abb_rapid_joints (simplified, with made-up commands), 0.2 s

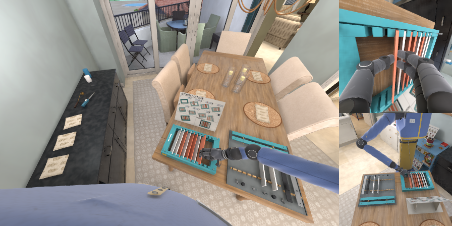R joints 57 53 -104 110 -26 -4 42, 535 -100 68, 1 64 -77, 1 77 64, 1, tips 0 -12 176, 15 11 178, -15 11 178. Torso joints 928. Base. Camera 129 19 975, 61 23 -76, 35 -94 -1
MoveAbsJ [57.2,52.8,-104.0,110.4,-26.4,-3.7,41.8], v10, fine, tool0;
g_MoveTo 1.0;
Set_thumb [0.0,-12.1,176.2];
Set_index [15.2,11.3,177.9];
Set_middle [-15.2,11.5,177.6];
Set_torso [927.7];
Set_base [0.0,0.0,0.0];

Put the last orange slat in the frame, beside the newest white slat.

MoveAbsJ [56.9,52.6,-104.0,110.2,-26.1,-3.9,41.6], v20, fine, tool0;
g_MoveTo 0.0;
Set_thumb [0.0,8.8,165.6];
Set_index [15.2,-6.2,170.1];
Set_middle [-15.2,-4.1,170.9];
